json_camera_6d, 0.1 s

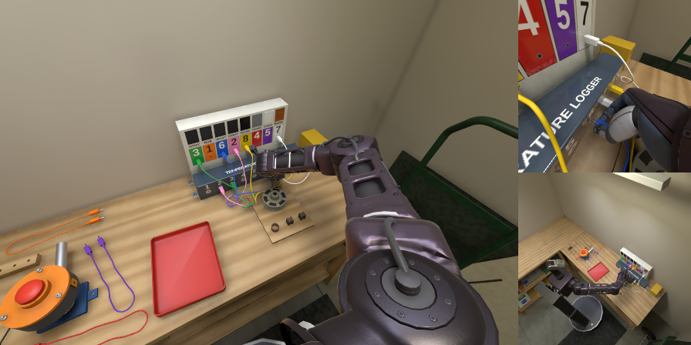R 33 7 831, -37 38 85, 84 -25 48, 0, tips 14 31 104, 13 50 105, 6 38 53, -9 36 47, -18 35 43. Base. Head -37 46. Camera 638, 1 -70 -71
{"arm": {"position": [0.033, 0.007, 0.831], "rotation": [-0.398, -0.889, 0.226, 0.839, -0.252, 0.483], "gripper": 0.000, "thumb": [0.014, 0.031, 0.104], "index": [0.013, 0.050, 0.105], "middle": [0.006, 0.038, 0.053], "ring": [-0.009, 0.036, 0.047], "little": [-0.018, 0.035, 0.043]}, "base": [0.000, 0.000, 0.000], "head": [-0.644, 0.803]}

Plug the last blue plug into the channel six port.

{"arm": {"position": [0.032, 0.007, 0.831], "rotation": [-0.399, -0.889, 0.225, 0.837, -0.253, 0.484], "gripper": 0.000, "thumb": [0.015, 0.061, 0.088], "index": [0.021, 0.016, 0.083], "middle": [0.006, 0.037, 0.053], "ring": [-0.009, 0.036, 0.046], "little": [-0.018, 0.034, 0.043]}, "base": [0.000, 0.000, 0.000], "head": [-0.644, 0.803]}
